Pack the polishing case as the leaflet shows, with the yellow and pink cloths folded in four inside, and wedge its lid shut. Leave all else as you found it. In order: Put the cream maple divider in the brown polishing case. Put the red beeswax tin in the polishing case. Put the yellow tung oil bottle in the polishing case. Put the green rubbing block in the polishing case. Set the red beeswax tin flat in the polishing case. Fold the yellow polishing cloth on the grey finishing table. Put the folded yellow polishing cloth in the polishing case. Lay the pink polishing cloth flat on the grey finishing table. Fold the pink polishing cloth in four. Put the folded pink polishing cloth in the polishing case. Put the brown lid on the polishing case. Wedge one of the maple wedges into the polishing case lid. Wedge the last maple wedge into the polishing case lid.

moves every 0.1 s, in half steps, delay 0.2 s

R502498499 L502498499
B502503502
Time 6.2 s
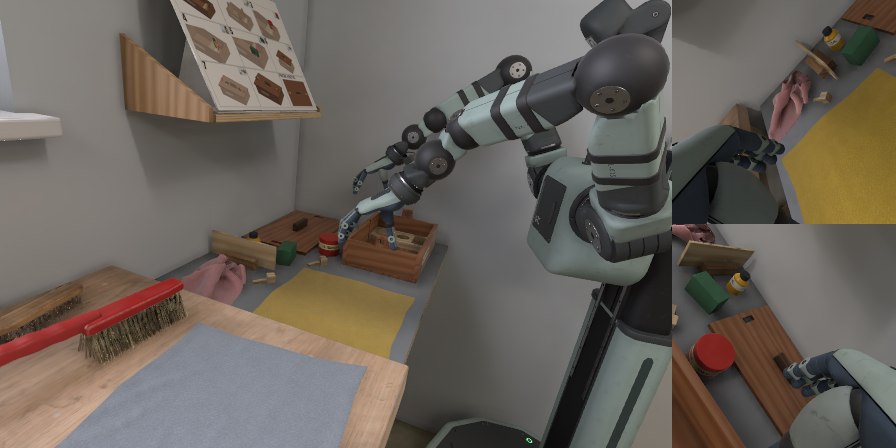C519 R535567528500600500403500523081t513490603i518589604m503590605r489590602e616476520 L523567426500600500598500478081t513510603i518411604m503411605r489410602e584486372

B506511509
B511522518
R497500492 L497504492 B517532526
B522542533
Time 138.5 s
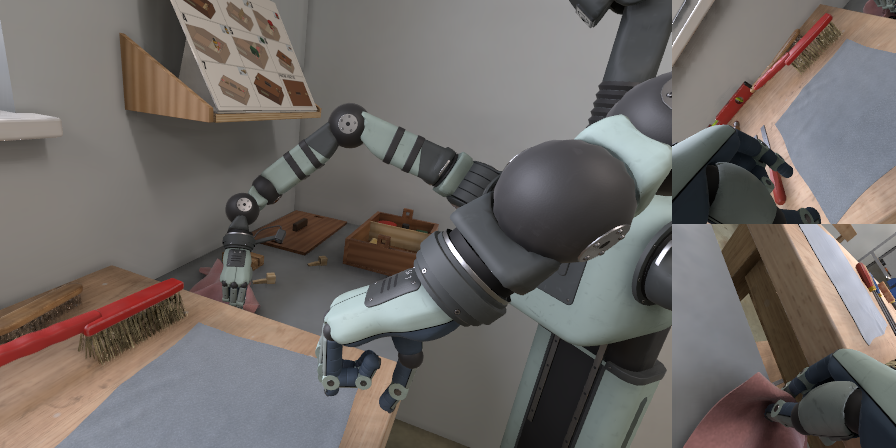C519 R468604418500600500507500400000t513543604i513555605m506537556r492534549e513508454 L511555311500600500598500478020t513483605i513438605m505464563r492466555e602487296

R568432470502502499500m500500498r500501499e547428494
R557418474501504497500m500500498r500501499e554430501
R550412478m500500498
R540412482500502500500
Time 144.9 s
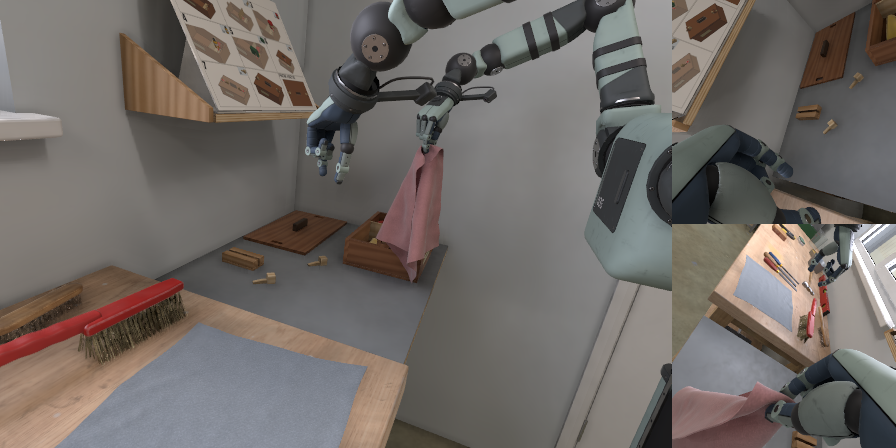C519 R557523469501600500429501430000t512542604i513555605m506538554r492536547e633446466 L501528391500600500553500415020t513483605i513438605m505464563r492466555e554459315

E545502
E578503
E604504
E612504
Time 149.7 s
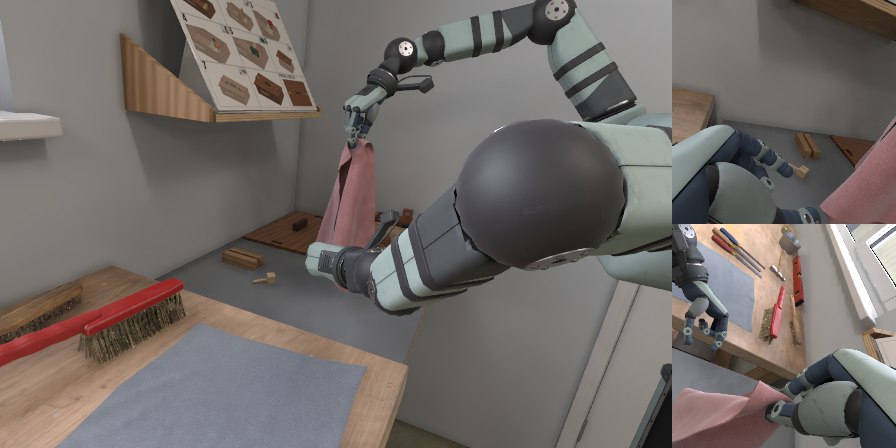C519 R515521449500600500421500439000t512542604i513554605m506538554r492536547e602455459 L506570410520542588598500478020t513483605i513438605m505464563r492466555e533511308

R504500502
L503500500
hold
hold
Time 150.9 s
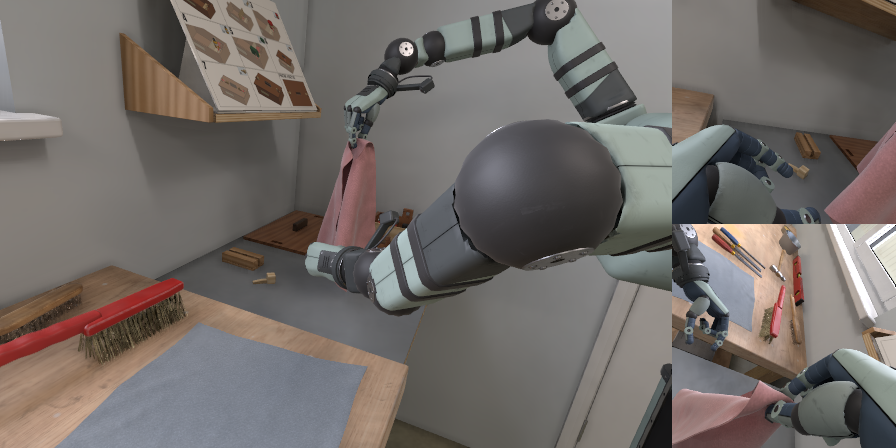C519 R516521450500600500421500439000t512542604i513554605m506538554r492536547e603455460 L506571410520542588598500478020t513483605i513438605m505464563r492466555e533511308

hold
hold
hold
hold
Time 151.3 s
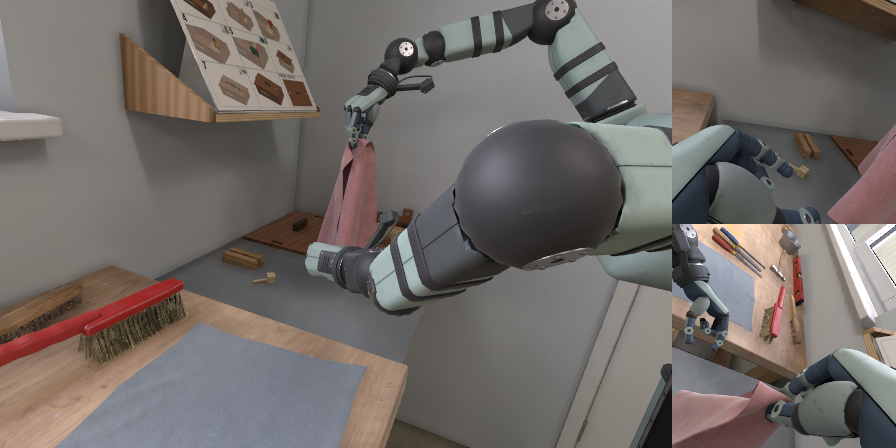C519 R516521450500600500421500439000t512542604i513554605m506538554r492536547e603455460 L506571410520542588598500478020t513483605i513438605m505464563r492466555e533511308

hold
hold
hold
hold
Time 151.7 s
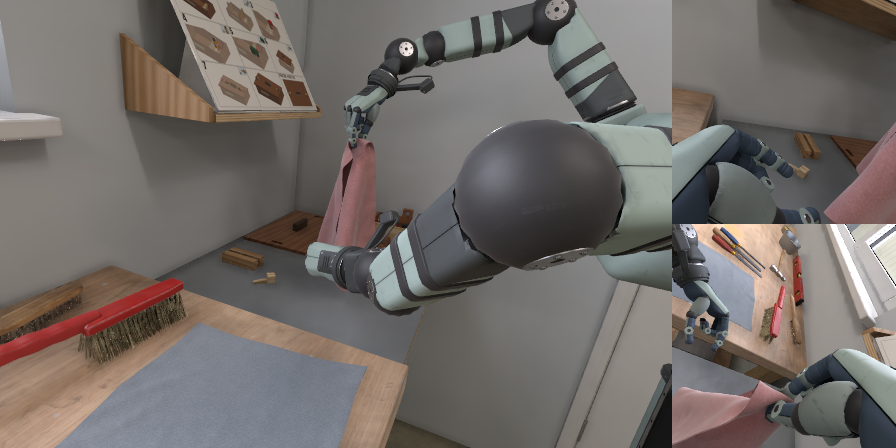C519 R516521450500600500421500439000t512542604i513554605m506538554r492536547e603455460 L506571410520542588598500478020t513483605i513438605m505464563r492466555e533511308

hold
hold
hold
hold
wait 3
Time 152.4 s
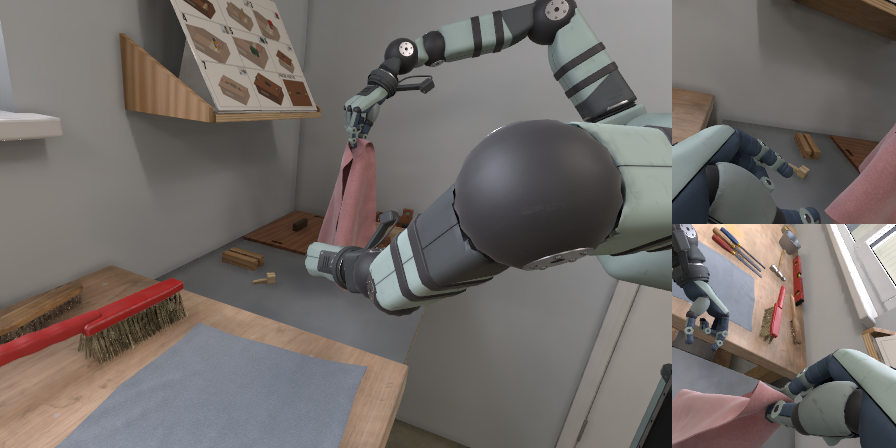C519 R516521450500600500421500439000t512542604i513554605m506538554r492536547e603455460 L506571410520542588598500478020t513483605i513438605m505464563r492466555e533511308

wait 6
Re498508514
Re504510527
Re505514535
Re502516534
R503500500500502500500e501518533 L503498500
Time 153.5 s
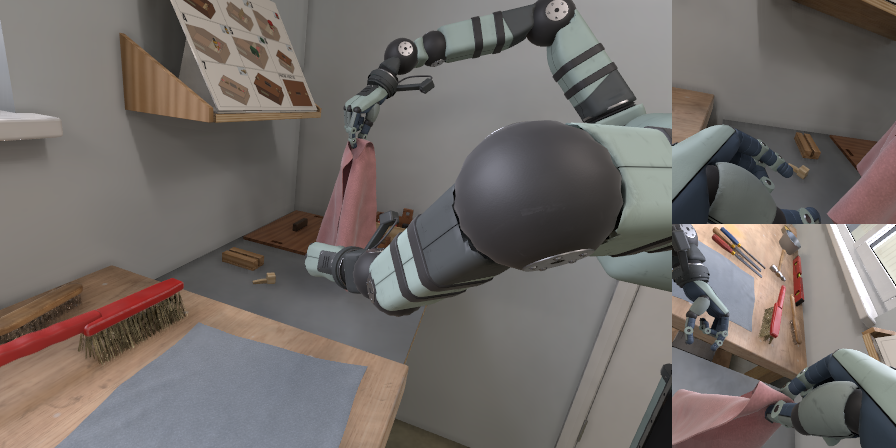C519 R516521450500600500421500439000t512542604i513554605m506538554r492536547e603456462 L506571410520542588598500478020t513483605i513438605m505464563r492466555e533511308

Re498520532
R503498500500506500500
R503498500500514500500
R504498499500520500500
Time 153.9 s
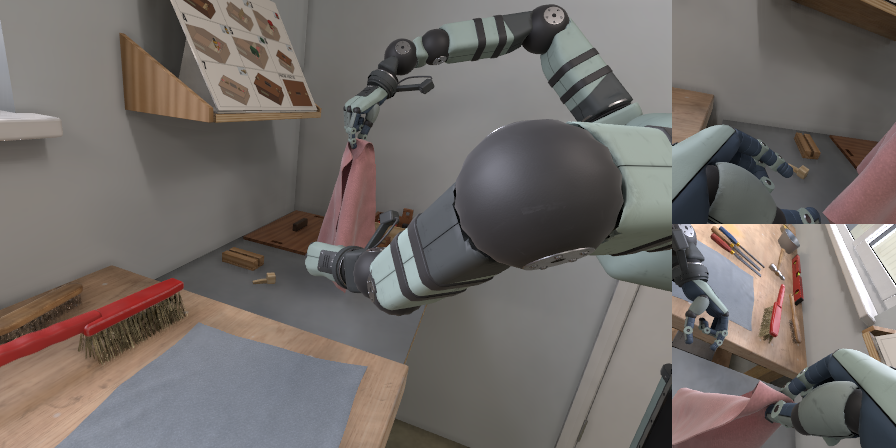C519 R516521450500600500420500440000t512542604i513554605m506538554r492536547e605459470 L506570410520542588598500478020t513483605i513438605m505464563r492466555e533511308

R504498499500522500500
R503496500501526502500
R502498499501530502500
R502498499500536500500e501492489 L506502511500488500500
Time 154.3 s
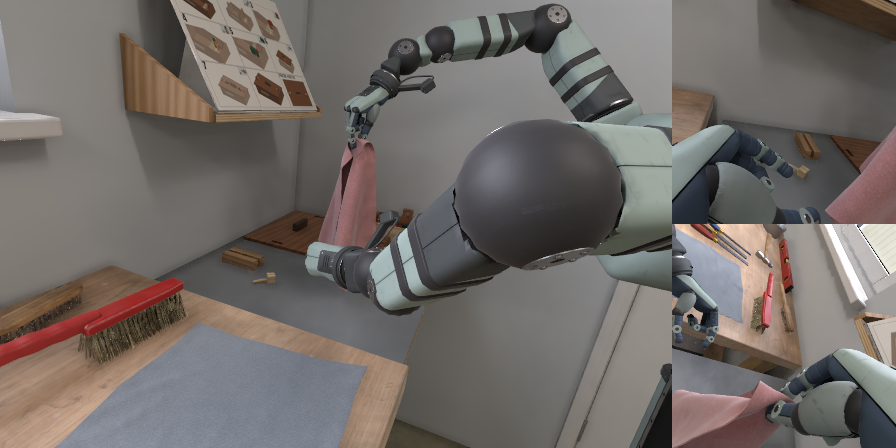C519 R516521450500600500412500453000t512542604i513554605m506538554r492536547e607457468 L506570410520542588598500478020t513483605i513438605m505464563r492466555e533511308

R503498500500542500500 L516510526500470500500
R504498502500546500500 L522516541500456500500
R504498502500546500500 L526520548500446500500
R503498500500546500500 L526518546500448500500
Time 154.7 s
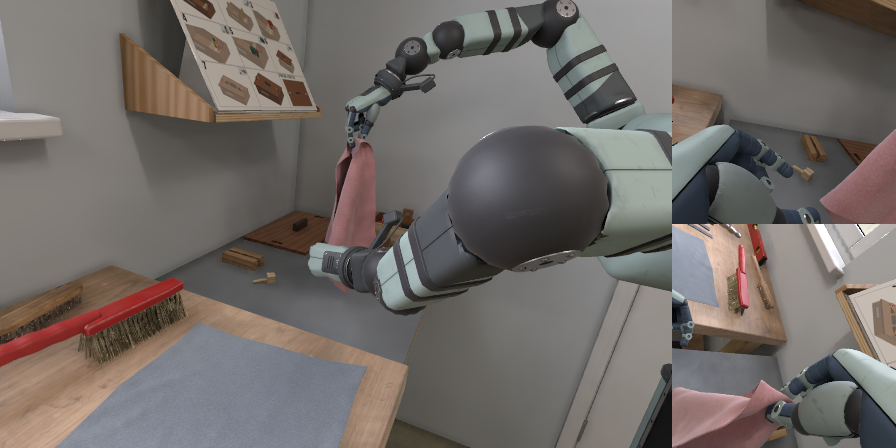C519 R516521450500600500402500479000t512542604i513554605m506538554r492536547e608454465 L507572414507542590600500492020t513483605i513438605m505464563r492466555e531515315

R503500500501546502500 L524516537500456497500
R502498499501546502500 L516510523502470499500
R503498498502546499500 L507504509
R503498498502546499500 L503500500
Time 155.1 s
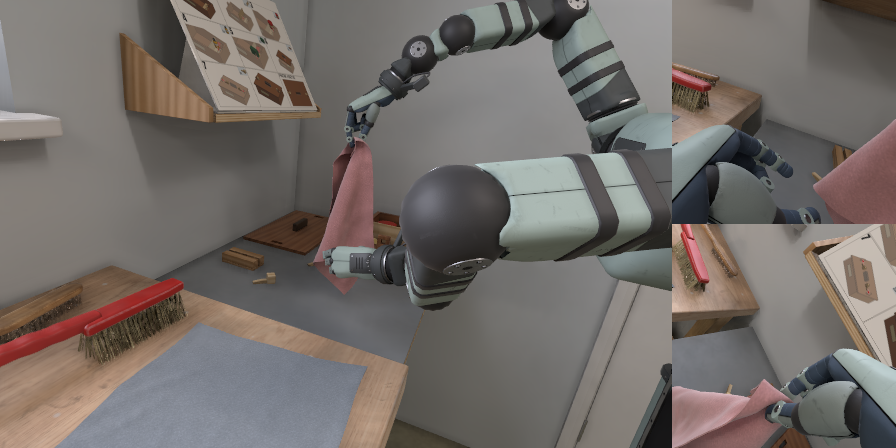C519 R516521450500600500401500513000t512542604i513554605m506538554r492536547e607451457 L511576423477542588597499526020t513483605i513438605m505464563r492466555e528523332

R500498497500546500500
R500498497501546502500
R503498500500546500500
R503498500500546500500
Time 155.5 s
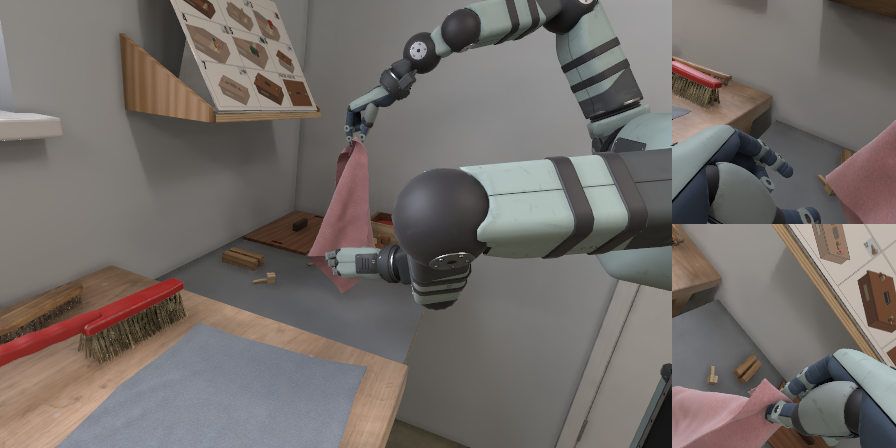C519 R515521450500600500411500546000t512542604i513554605m506538554r492536547e603451448 L511576423474542587596500529020t513483605i513438605m505464563r492466555e528523334

R503500500500544500500
R504500499502544499500
R504498499503542500500
R503498500501536502500
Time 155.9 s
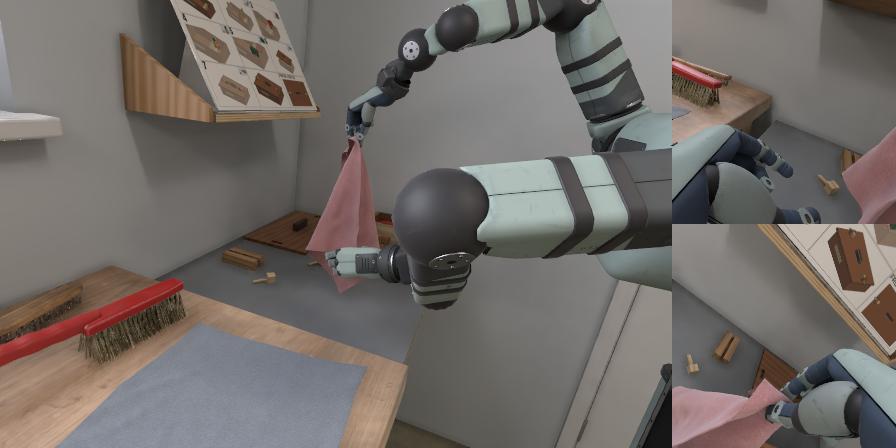C519 R515521450500600500428500570000t512542604i513554605m506538554r492536547e599452441 L511576423474542587596500529020t513483605i513438605m505464563r492466555e528523334

R503498500500528500500
R503498500500524500500
R504498502500522500500e476522483
R504500502500516500500
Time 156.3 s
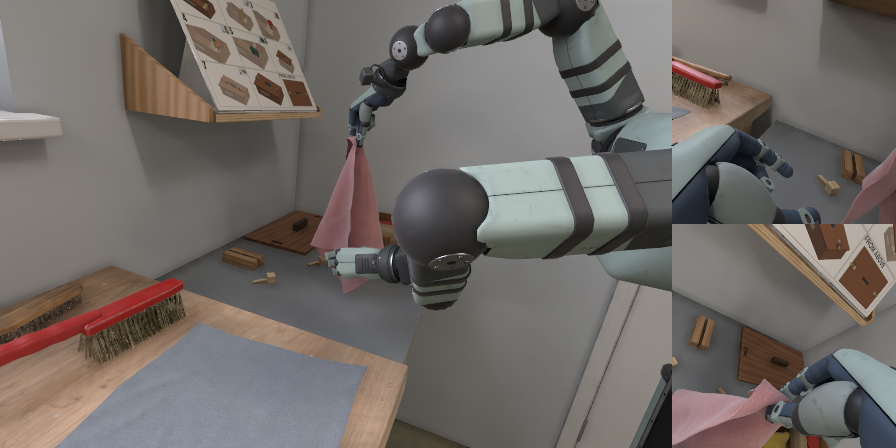C519 R515521450500600500452500588000t512542604i513554605m506538553r492536547e593457432 L511576423474542587596500529020t513483605i513438605m505464563r492466555e528523334

R503500500500510500500e482518497
R504500502500506500500e486514501
hold
hold
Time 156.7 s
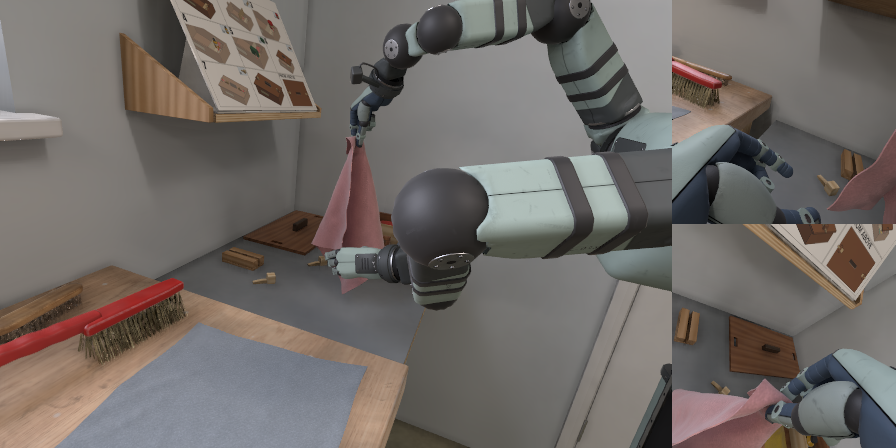C519 R515521450500600500462500592000t512542604i513554605m506538553r492536547e590460431 L511576423474542587596500529020t513483605i513438605m505464563r492466555e528523334

hold
hold
hold
L504500499
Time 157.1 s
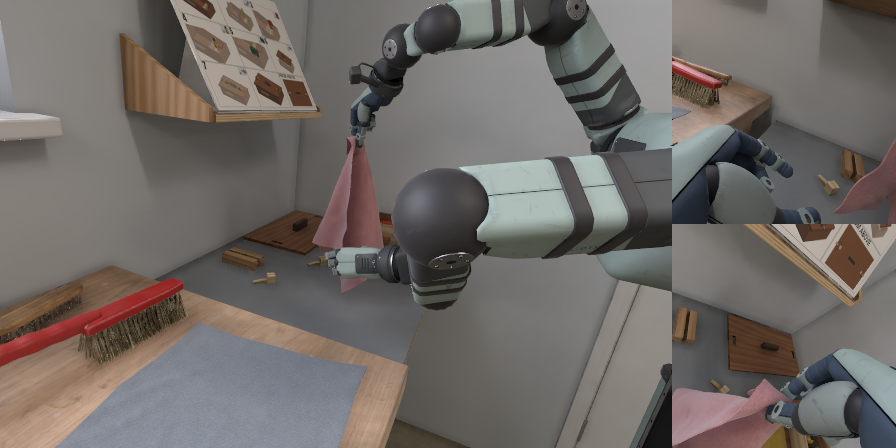C519 R515521450500600500462500593000t512542604i513554605m506538553r492536547e590460431 L511576423474542587596500529020t513483605i513438605m505464563r492466555e528523334

hold
hold
hold
hold
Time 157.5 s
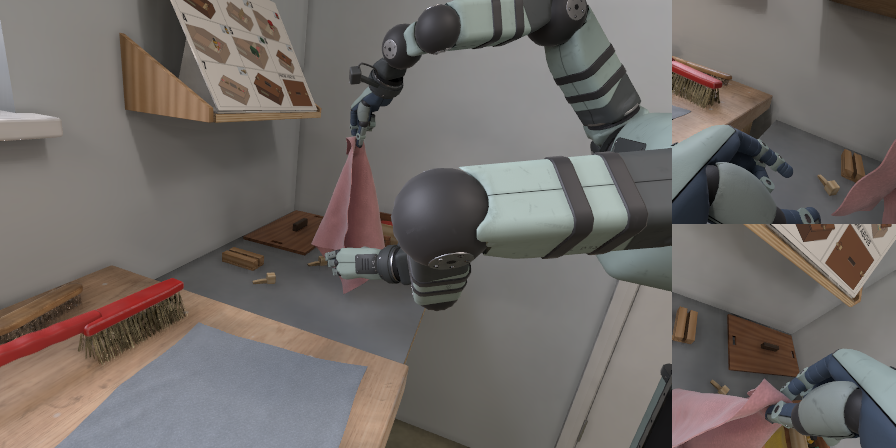C519 R515521450500600500462500593000t512542604i513554605m506538553r492536547e590460431 L511576423474542587596500529020t513483605i513438605m505464563r492466555e528523334

hold
hold
hold
hold
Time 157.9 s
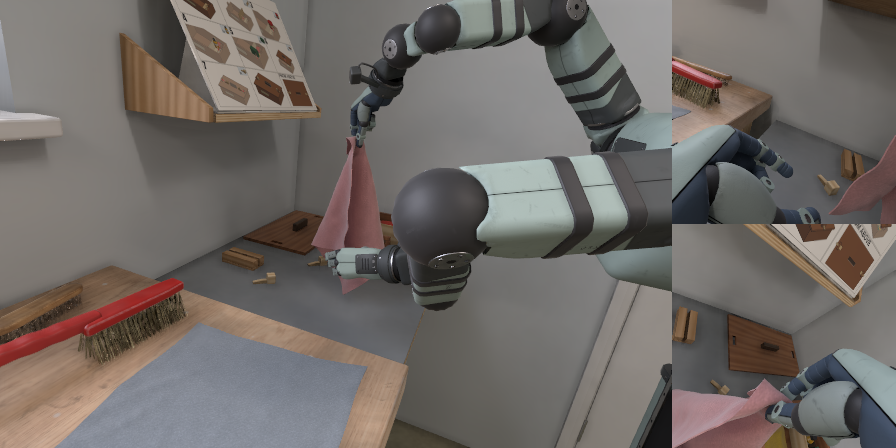C519 R515521450500600500462500593000t512542604i513554605m506538553r492536547e590460431 L511576423474542587596500529020t513483605i513438605m505464563r492466555e528523334

hold
hold
hold
hold
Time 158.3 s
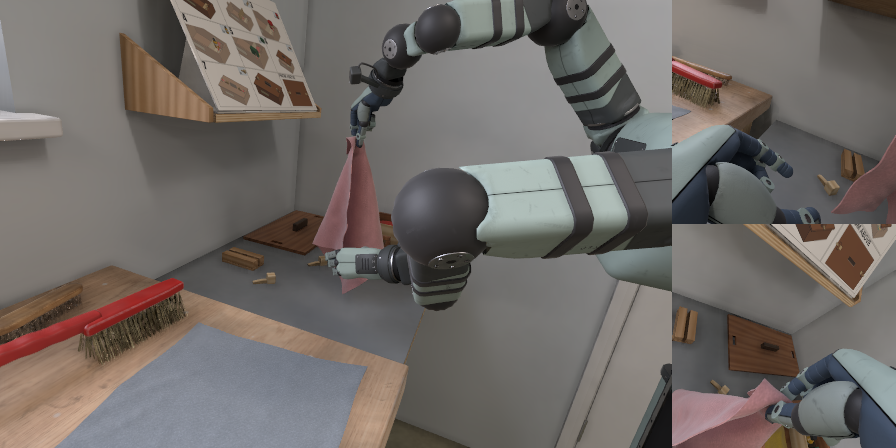C519 R515521450500600500462500593000t512542604i513554605m506538553r492536547e590460431 L511576423474542587596500529020t513483605i513438605m505464563r492466555e528523334

hold
hold
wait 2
L506500521
L507500541
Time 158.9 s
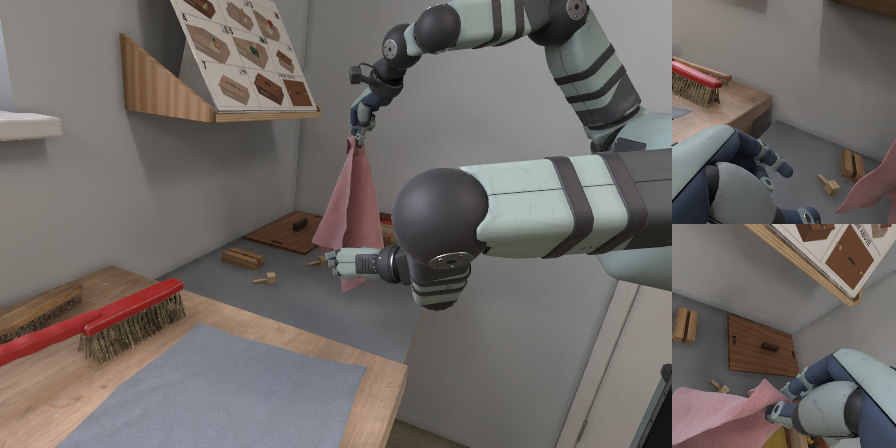C519 R515521450500600500462500593000t512542604i513554605m506538553r492536547e590460431 L511576423474542587596500529020t513483605i513438605m505464563r492466555e528523334

L503500549
L499500547
L495500542
R504498499 L495498535e511538507
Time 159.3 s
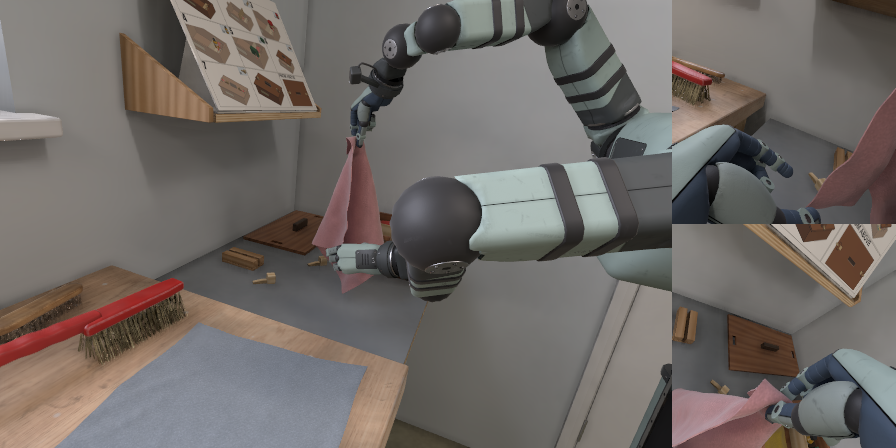C519 R515521450500600500462500593000t512542604i513554605m506538553r492536547e590460431 L511576431474542587596500529020t513483605i513438605m505464563r492466555e529528338

L497498522e508526504
Le504512499
L503496500500500500500
hold
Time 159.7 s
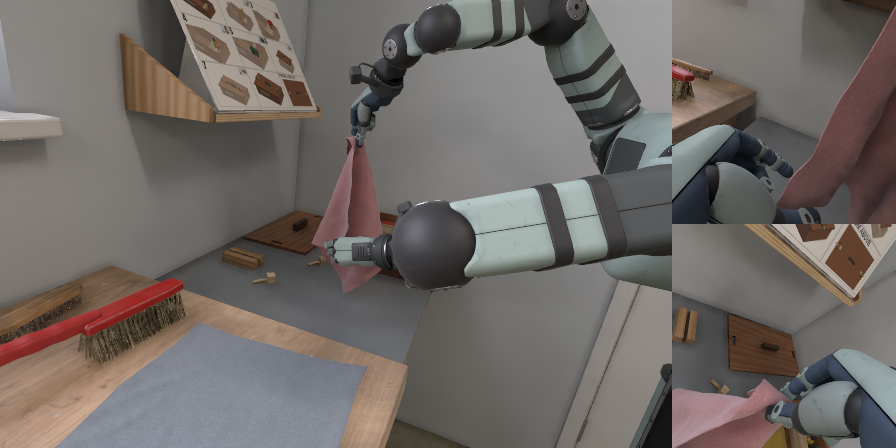C519 R516521450500600500462500593000t512542604i513554605m506538553r492536547e590460431 L509577437474542587596500528020t513483605i513438605m505464563r492466555e530533340

hold
L503500500
hold
hold
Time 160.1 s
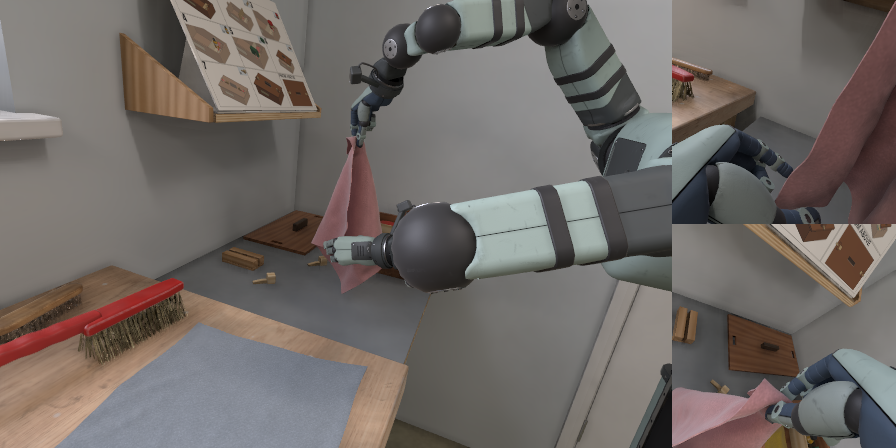C519 R516521450500600500462500593000t512542604i513554605m506538553r492536547e591460431 L510576437474542587596499529020t513483605i513438605m505464563r492466555e530533339

hold
hold
hold
hold
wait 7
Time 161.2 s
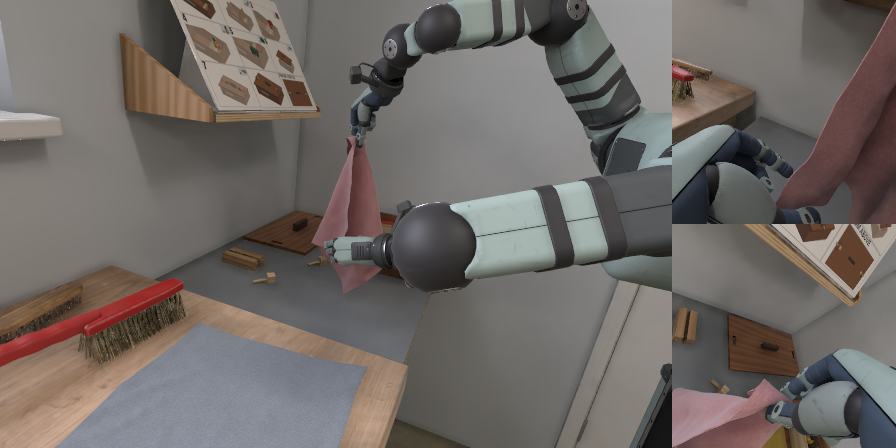C519 R516521450500600500462500593000t512542604i513554605m506538553r492536547e590460431 L510577437474542587596499528020t513483605i513438605m505464563r492466555e530533340

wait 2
Lt500499500
Lt500496500i500504500
Lt500495500
Lt500495500i500505500
Lt500495500i500505500
Lt500496500i500505500
Lt500496500i500505500
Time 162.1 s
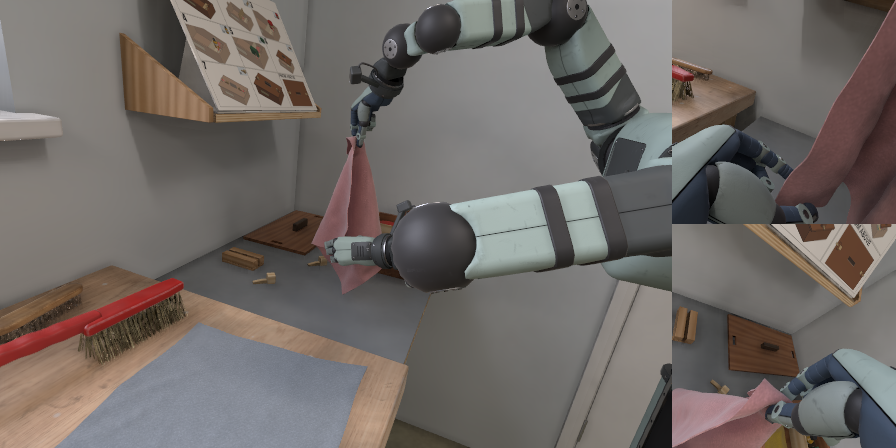C519 R516521450500600500462500593000t512542604i513554605m506538553r492536547e591460431 L510577437474542587596499529013t513478605i513442605m505464563r492466555e530533340

Lt500496500i500505500
Lt500496500i500505500
Lt500495500i500505500
Lt500495500i501505500
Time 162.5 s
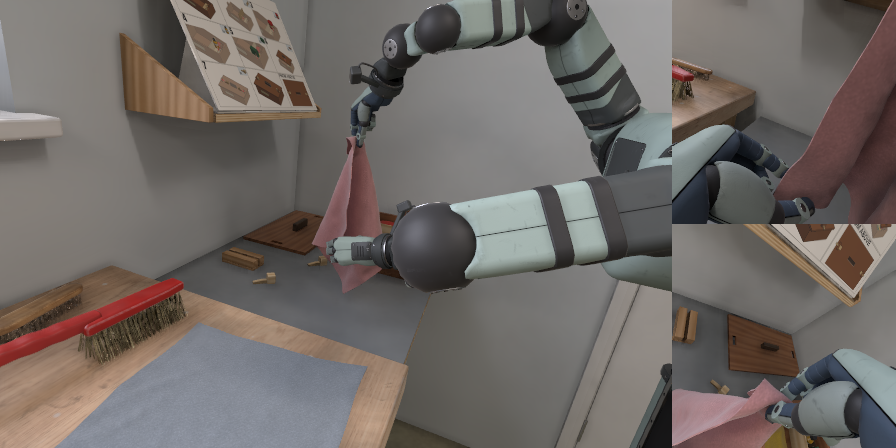C519 R516521450500600500462500593000t512542604i513554605m506538553r492536547e591460431 L510577437474542587596499529005t513473605i513448605m505464563r492466555e530533340

Lt500495500i501505500
Lt500495500i501505500
Lt499495500i500505500
Lt500498499i500503499
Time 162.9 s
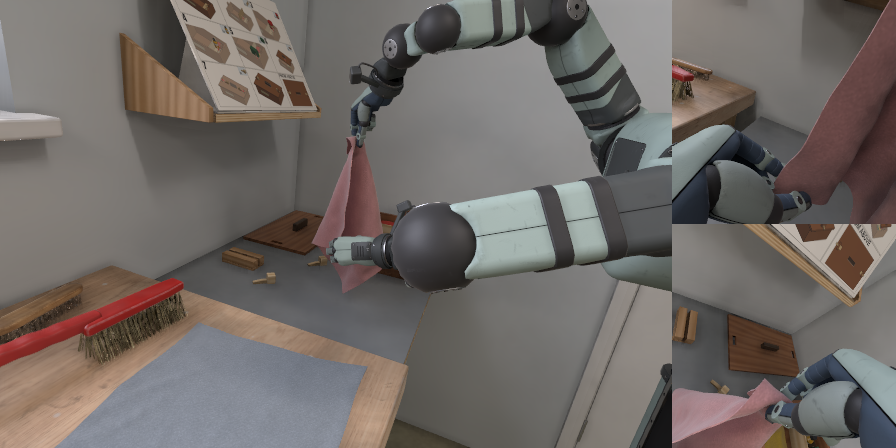C519 R516521450500600500462500593000t512542604i513554605m506538553r492536547e591460431 L510577437474542587596499529000t513468605i514453606m505464563r492466555e530533340

Lt500491497i501510497m500500498r500500499
Lt502484494i503516494m500500497r500500497
Lt502482493i503516493
Lm500500497
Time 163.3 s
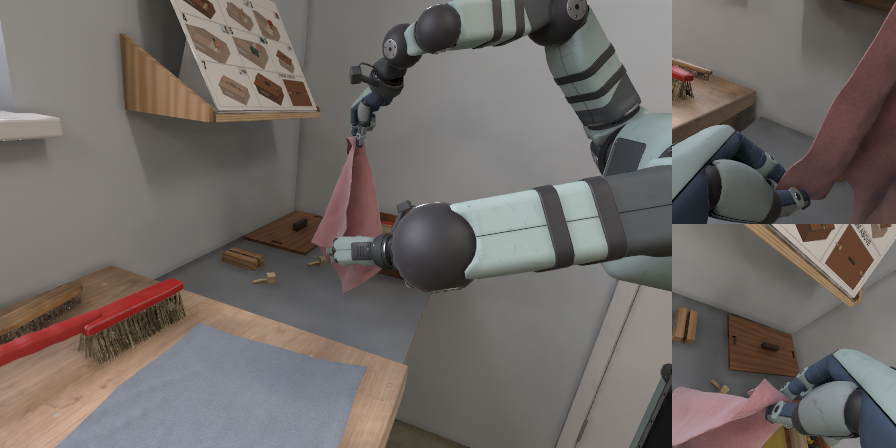C519 R516521450500600500462500593000t512542604i513554605m506538553r492536547e591460431 L510577437474542587596499529000t513467605i514457606m505463562r492466555e530533340

Lm500500497r500500498
Lr500500498
Lm500500497r500500498
L501498502r500500498
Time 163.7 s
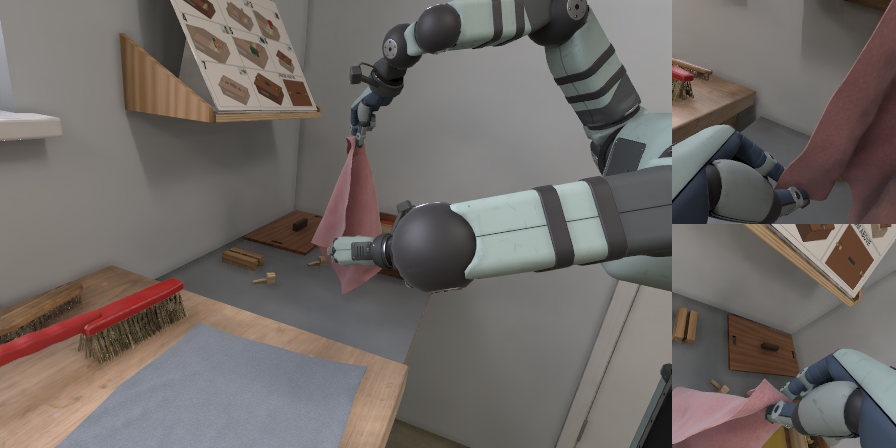C519 R516521450500600500462500593000t512542604i513554605m506538553r492536547e591460431 L510577437474542587596499529000t513466605i514456606m505463558r492466552e530533340

Lm500500497r500500498
Lr500499498
Lm500500498r500499498
Lm500499498
Lr500499499
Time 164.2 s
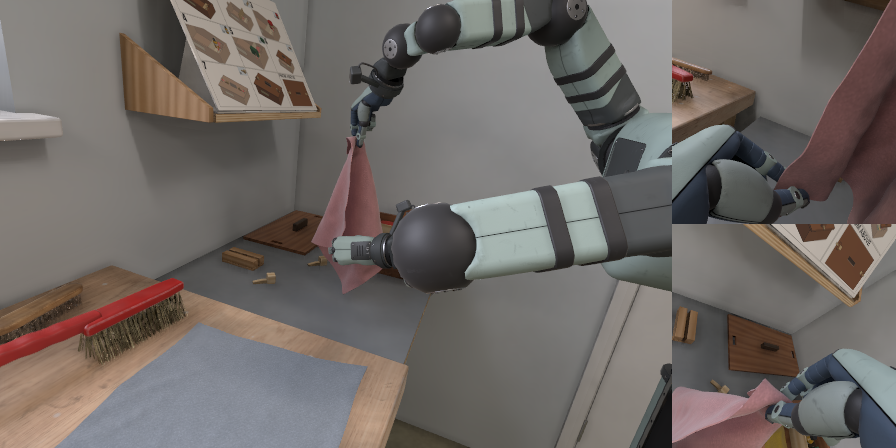C519 R516521450500600500462500593000t512542604i513554605m506538553r492536547e591460431 L509576437474542587596499529000t513466605i514456606m505463554r492465548e530533339

Lr500499499
hold
R508506514497498505500 L497484487492504499500r500499499
R517516528492492516500 L489462468482512497500
R522520534489488522500 L485448456476516496500
R522520531487486523500 L485446453475516497500
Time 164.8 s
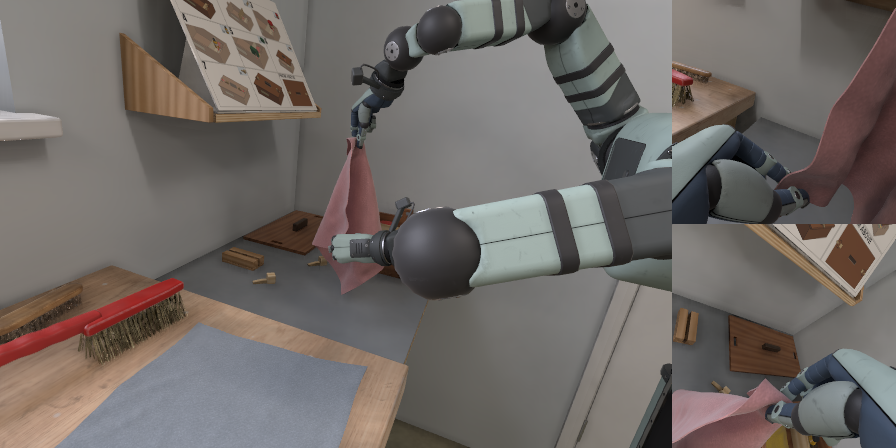C519 R516523452495600498460500592000t512542604i513554605m506538553r492536547e593457438 L508573434478548585597500525000t513466605i514456606m505462553r492464547e531534332

R518522529487486523500 L485450456475514497500
R517528528487486523500 L485448458473516496500e493472485
R517538528484486525500 L483438457469518497500e483436504
R517548528481484528500 L483426457465520497500e478420507
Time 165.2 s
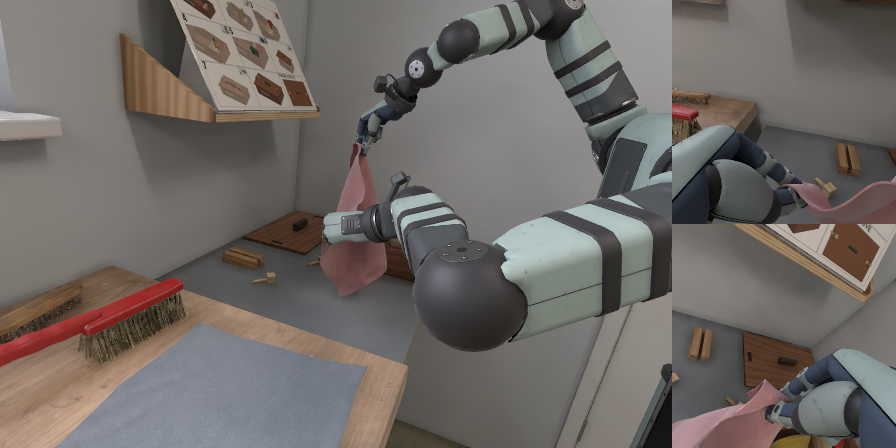C519 R519528458479597488450500587000t512542604i513554605m506538553r492536547e602454456 L505563425489562577599500514000t513466605i514456606m505462553r492464547e532534322

R517556522480482529500 L487422462462522497500e482410512
R514562512477480529500 L492418471462522500500e485394517
R509574498474478531500 L495414481456524502500e492380529
R504582486471476534500 L498414491453526505500e501378543
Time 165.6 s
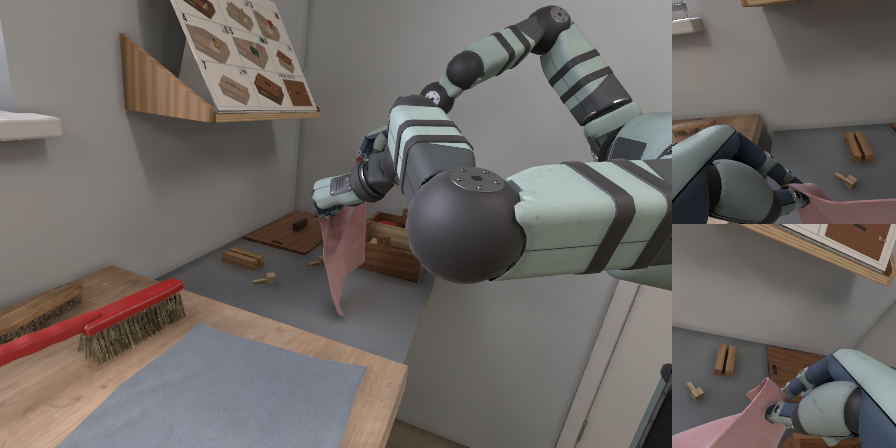C519 R521539461463588470439501579000t512542604i513554605m506538553r492536547e609461476 L502547416500580560600501498000t513466605i514456606m505462553r492464547e528515323

R502582473468476533500 L501420507454528506500e511382555
R498584463467478532500 L505432516455528508500e520394566
R491578451467476532500 L512440528455526511500t501483494e530400579
R485576443465476530500 L516450533456526512500e540408588
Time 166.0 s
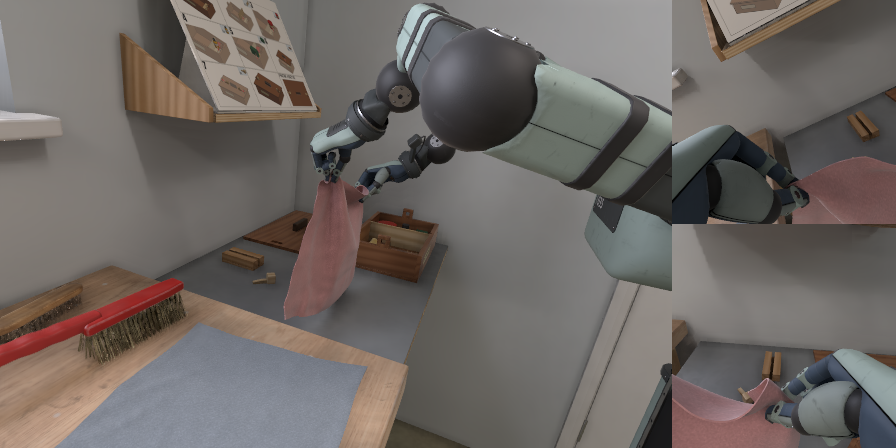C519 R521554456452571448427502569000t512542604i513554605m506538553r492536547e611476491 L501533415506594534598501481000t513466605i514456606m505462553r492464547e529496330

R488564446470480527500 L515462532463522512500e542426579
R489548455478484520500t502513495i502487496 L513474526472518510500e536448561
R495524471487490513500 L507486512484510505500e521474537
R499508486
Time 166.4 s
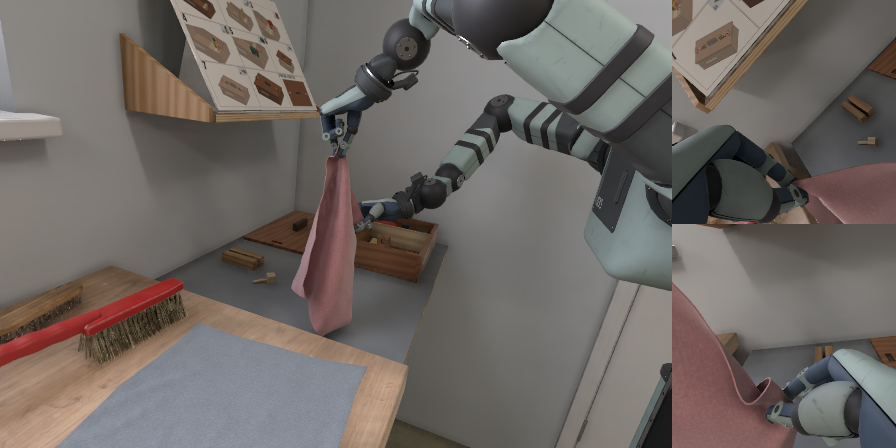C519 R518569445450545426417501556000t512542604i513554605m506538553r492536547e605505498 L504523422501600502593500462000t513465605i514456606m505462553r492464547e539474349

hold
L502498496
hold
hold
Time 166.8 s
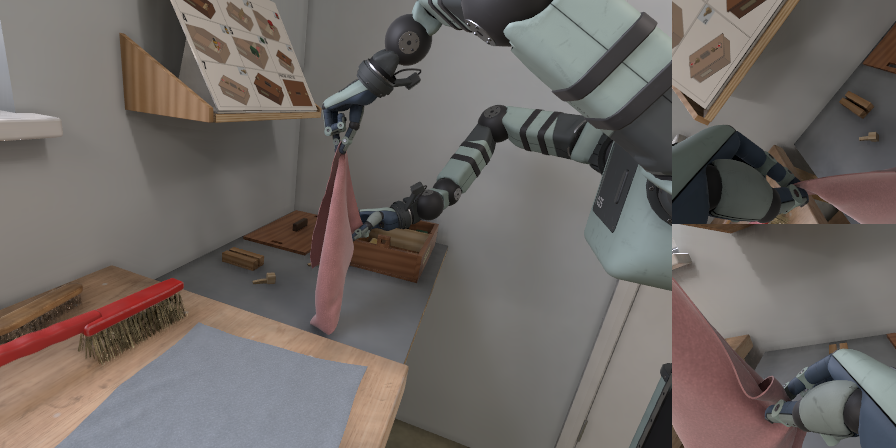C519 R517570443450542424416500555000t512542604i513554605m505538553r492536547e604507498 L504522422500600499592500461000t513465605i514456606m505462553r492464547e540473351

R500500497
R498500494 L500498497
L499498496
hold
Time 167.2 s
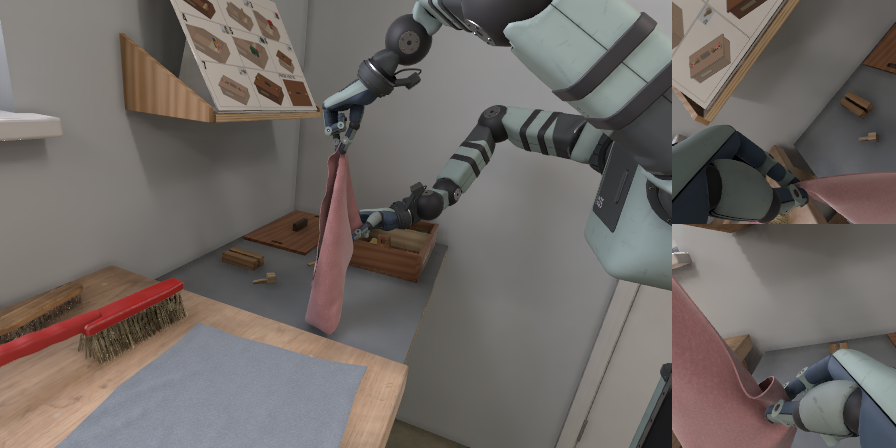C519 R517570443451542424416500555000t512542604i513554605m505538553r492536547e604507498 L504522423500600499592500461000t513465605i514456606m505462553r492464547e540473351

hold
hold
Rt502511495i501488496
Rt501498499i500495498m500499503r500499503
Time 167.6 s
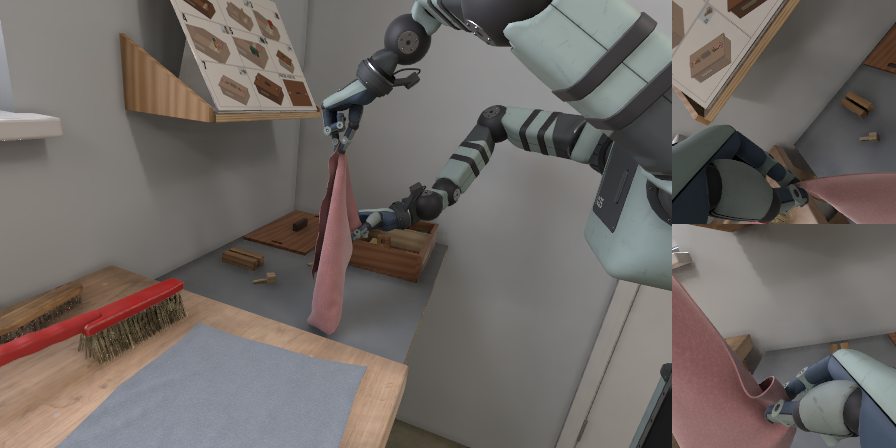C519 R517570443451542424416500555000t512542604i513554605m505538553r492536547e603508497 L504522422500600500592500461000t513465605i514456606m505462553r492464547e540473351

Rt501483501i500504500m500498506r500497506
Rt502480501i500508501m500499508r500499505
Rt501476500i500509501r500499505
Rt500485500m500500504r500500504
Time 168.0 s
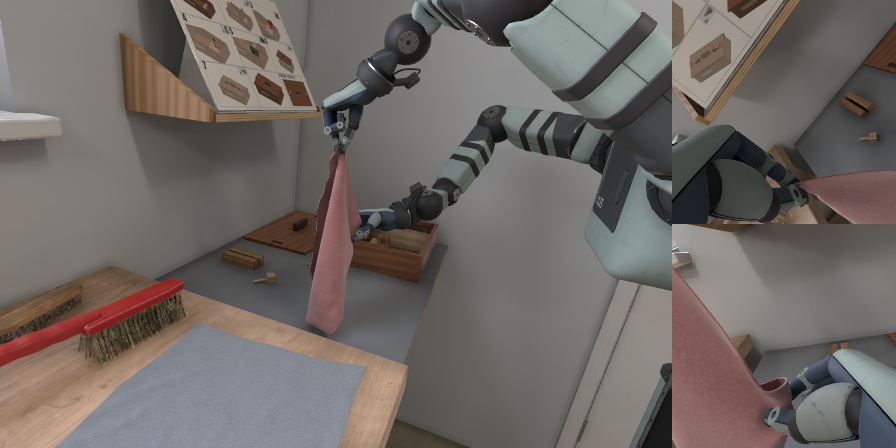C519 R517570443451542424416500555003t513531605i513557605m506536559r492534552e603508497 L504522422500600500592500461000t513465605i514456606m505462553r492464547e540473351

Rt499493500
hold
hold
hold
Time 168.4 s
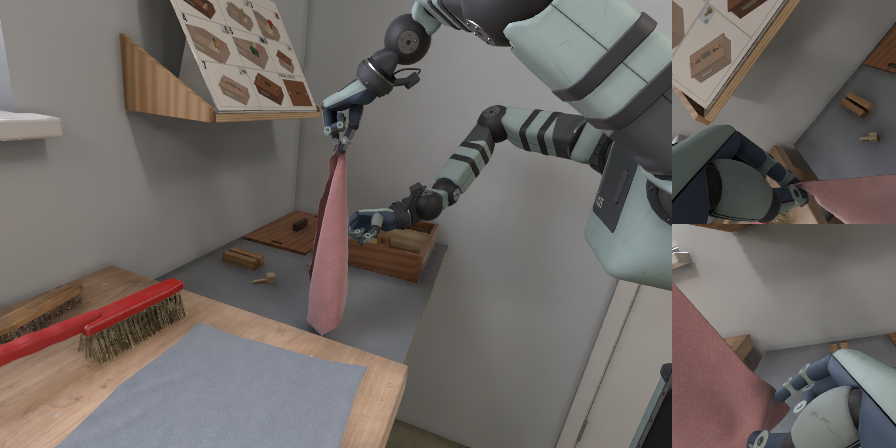C519 R517570443451542424416500555020t513517605i513562605m506536562r492534556e603508497 L504522422500600500592500461000t513465605i514456606m505462553r492464547e540473351

hold
hold
hold
hold
